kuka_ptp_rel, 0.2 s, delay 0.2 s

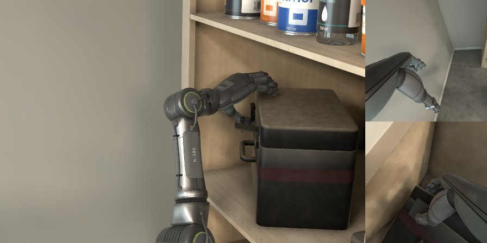R joints 69 30 87 -17 -79 28, 867 -414 205, 69 -39 -61, 51 -34 79, 81, tips 21 14 148, 25 112 148, 5 114 149, -15 115 144, -32 103 130. L joints 37 133 84 130 -93 5, 347 563 330, 0 0 -100, -100 0 0, 114, tips 18 13 147, 25 -124 148, 5 -125 149, -15 -125 145, -33 -123 122. Torso joints 895. Camera -607 -832 631, 88 37 -30, 39 -92 1

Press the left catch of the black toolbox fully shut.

R: PTP_REL {A1 2.08, A2 -0.44, A3 2.26, A4 -4.59, A5 -6.22, A6 -1.33}
R: GRIP(86.8)
R: SET_thumb({thumb_x -3.3, thumb_y -3.5, thumb_z -0.5})
R: SET_index({index_x 0.0, index_y -1.9, index_z 0.0})
R: SET_middle({middle_x -0.1, middle_y -0.7, middle_z -0.8})
R: SET_ring({ring_x 0.0, ring_y -1.1, ring_z 0.1})
R: SET_little({little_x -0.1, little_y 1.2, little_z -0.1})
L: PTP_REL {A1 1.09, A2 -0.38, A3 0.26, A4 -0.49, A5 -0.72, A6 0.42}
